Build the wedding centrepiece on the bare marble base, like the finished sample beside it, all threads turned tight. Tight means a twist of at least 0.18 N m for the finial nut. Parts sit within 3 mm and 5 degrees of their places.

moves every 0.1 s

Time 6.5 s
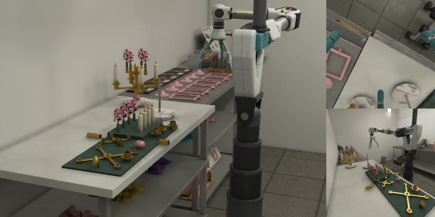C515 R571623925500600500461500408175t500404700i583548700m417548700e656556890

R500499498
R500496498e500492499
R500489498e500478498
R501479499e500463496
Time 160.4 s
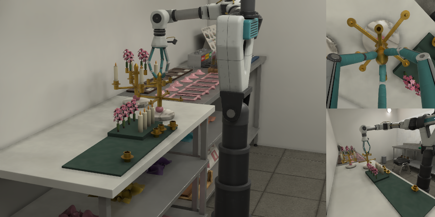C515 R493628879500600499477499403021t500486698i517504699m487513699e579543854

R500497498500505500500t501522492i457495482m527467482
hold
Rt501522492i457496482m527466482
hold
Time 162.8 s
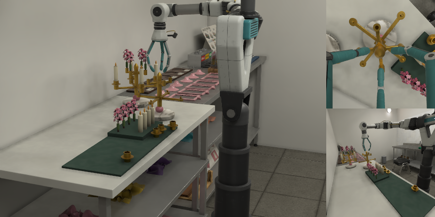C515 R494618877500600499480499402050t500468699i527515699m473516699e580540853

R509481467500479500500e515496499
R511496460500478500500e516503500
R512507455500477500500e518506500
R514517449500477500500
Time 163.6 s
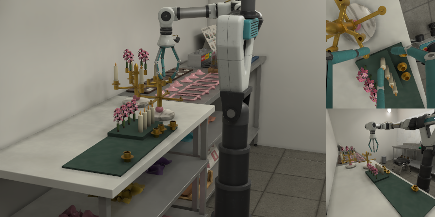C515 R502624848500600500530500405050t500468699i527515699m473516699e590543853

R514538444499478500500
R514541448499477500500
R513545453499477500500
R511550459500477500500e491507501
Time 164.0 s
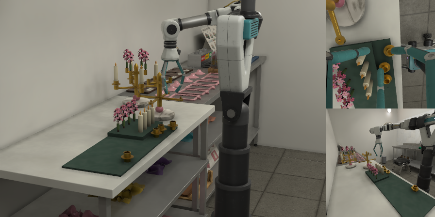C515 R506638830500600500554500416050t500468699i527515699m473516699e590546853

R510554465500478500500
R507555473500479500500
R506553481499482500500
R504545489499486500500
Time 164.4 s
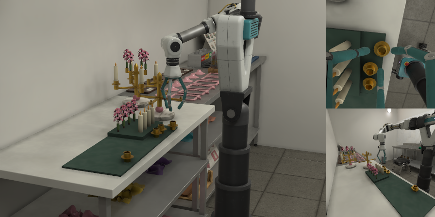C515 R509656821500600500573500431050t500468699i527515699m473516699e583549854

R502534494500490501500
R501520497500494501500
R501509498
hold
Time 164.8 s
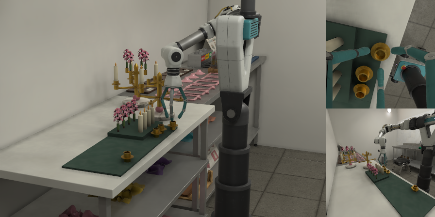C515 R509665820500600500579500438050t500468699i527515699m473516699e581552854

hold
hold
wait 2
R500504498t500504500i496498500m504498500
R499509498
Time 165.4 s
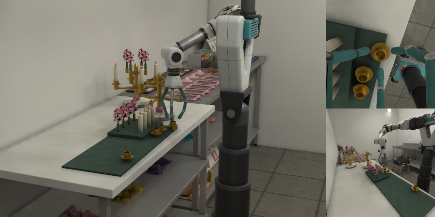C515 R509666820500600500579500438048t500469699i526515699m474515699e580552854

R500513498t500504500i496498500m504498500e494502500
R500514499t500504500i496498500m504498500
R501512499t500504500i496498500m504498500
R500508499t500504500i496498500m504498500
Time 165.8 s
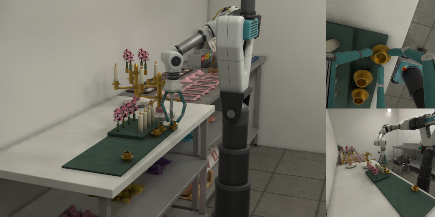C515 R509671820500600500579500438036t500475699i520512699m479512699e578553854

Rt500504500i496498500m503498500
Rt500504500i496498500m503498500
Rt500504500i496498500m503498500
Rt500504500i496497500m504498500
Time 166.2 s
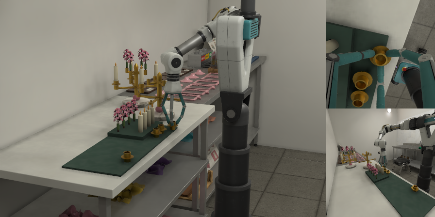C515 R509672820500600500579500438027t500480699i516510700m482510699e577553854

Rt500501500i498499500m502499500
Rt500505498i493496497m507496497
R501492498t500509497i488493495m512493495
R501480499501501500500t500510497i486492495m514492495
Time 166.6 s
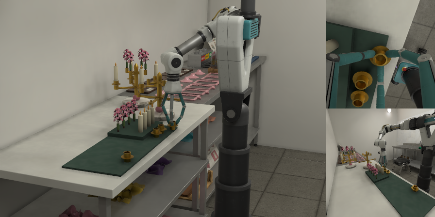C515 R509672820500600500579500438024t500481699i515509699m484509699e577553854

R500463499i487492495m513493496
R501447499500502500500
R500436500500503500500
R500429502500504500500e526484498
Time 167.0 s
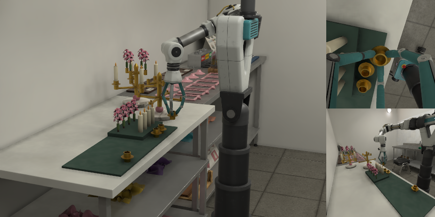C515 R509657820500600500577500437024t500481699i515509699m484509699e584550854

R500428508500504500500
R499429516500504499500
R499435528500504499500
R498442540500504499500
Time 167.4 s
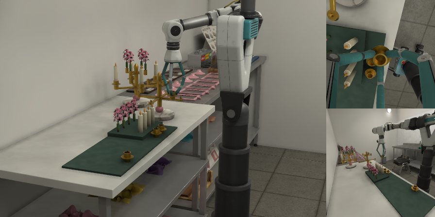C515 R509634825500600500574500433023t500481699i515509699m484509699e591545853

R498452550500504500500
R498462559500504500500
R497472564500504500500
R497480568
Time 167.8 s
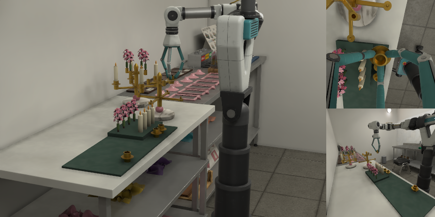C515 R507620844500600499571500430023t500481699i515509699m484509699e596545853

R497485570501503500500e496496500
R497487570501503500500e491494501
R497488571501504500500e488492501
R496489570501504500500
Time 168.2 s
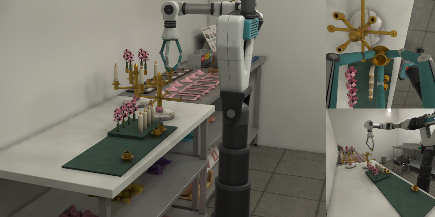C515 R506616868500600499569499427023t500481699i515509699m484509699e594543853

R497495570501504500500
R496502569501504500500
R497516565502504500500
R497531557502505500500
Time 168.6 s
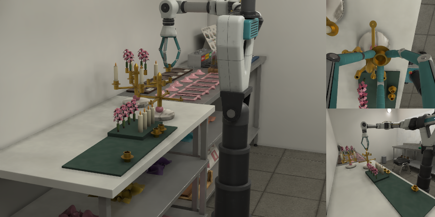C515 R504617891500600498565499424023t500481699i515509699m484509699e585541853

R498545545502505500500
R500553531501504500500
R501552518501503501500
R501545508501503501500
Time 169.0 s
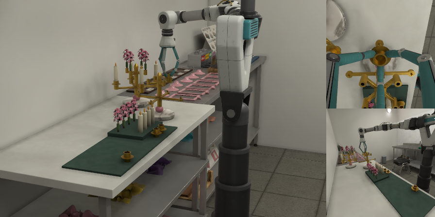C515 R503633904501600498561498421023t500481699i515509699m484509699e576546854

R501531502
R500516498
hold
hold
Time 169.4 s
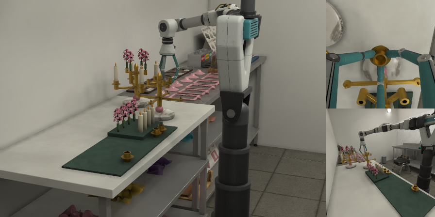C515 R503641905500600499560499420023t500481699i515509699m484509699e575549854

hold
R502501498501500500500
R502503498
R502507498
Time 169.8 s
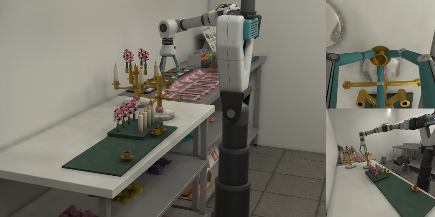C515 R504642905500600500560500420023t500481699i515509699m484509699e575550854

R502509498
R501511498
R501511498
R501508498
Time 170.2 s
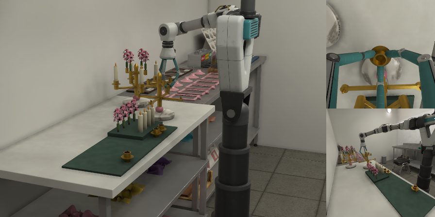C515 R504646905500600500560500420023t500481699i515509699m484509699e575551854

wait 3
Rt500507498i491494497m510495497
Rt500502499i497498499m504498499
Rt500499500i501500500m499500500
Rt500499500i501501500m499501500
Rt500498500i501501500m499501500
Rt500498500i502501500m498501500
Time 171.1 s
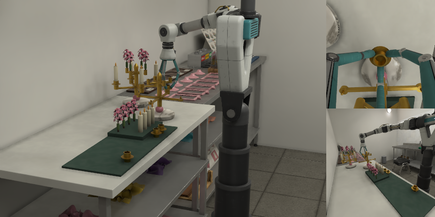C515 R504647905500600500560500420027t500480699i516510699m482510699e575552854

Rt500494500i506503500m495503500
Rt500490500i510505500m492505500
hold
Ri505503500m496502500
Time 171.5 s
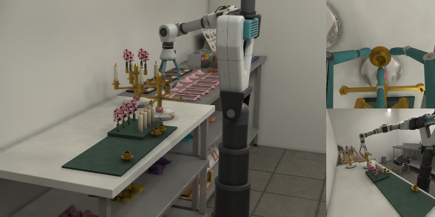C515 R504647905500600500560500420047t500469699i526515699m474515699e575552854

R501496498
R501486498500499500500e499494500
R501473498500497500500
R500456498500493500500
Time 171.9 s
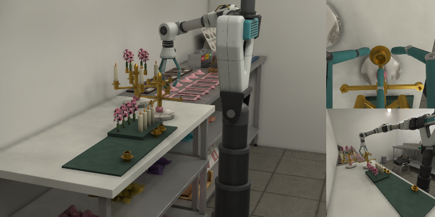C515 R504644906500600500561500421050t500469699i527516699m473516699e575550854

R500444497500489500500
R501435496500487500500
R501431494500485500500
R500432486500482500500
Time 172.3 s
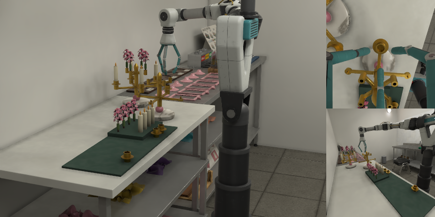C515 R504625905499600500571501430050t500469699i527516699m473516699e578544854

R499438476500480500500
R498452462500478500500
R497470450500477499500
R495490441500478499500e517498499
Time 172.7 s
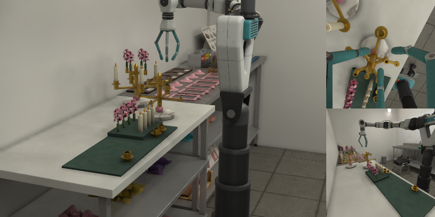C515 R503609897499600500584501446050t500469699i527516699m473516699e583539853

R495507436500480499500
R495519434500482500500
R495526434499484500500
R496529435499485500500
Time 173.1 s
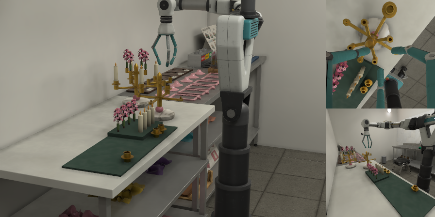C515 R501613874500600501595501469050t500469699i527516699m473516699e589541853

R495530436499485500500
R495530436499485500500
R495530435499485500500e496504501
R495530435499485500500e492503501
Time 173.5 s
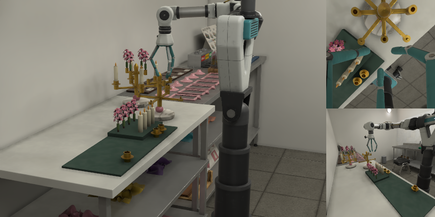C515 R500622856500600501599500484050t500469699i527516699m473516699e588543853

R495530435499485500500e487501501
R495530436499485500500e483502501
R495530437500485500500e479501501
R496533438500484500500
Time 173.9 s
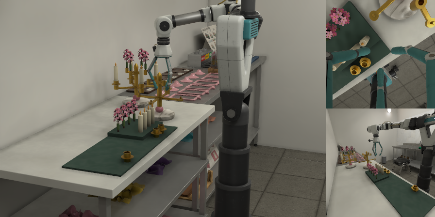C515 R498632835500600501600500501050t500469699i527516699m473516699e582543854

R496537440499483500500
R496542444499483500500
R496546449499483500500
R497549458500484501500
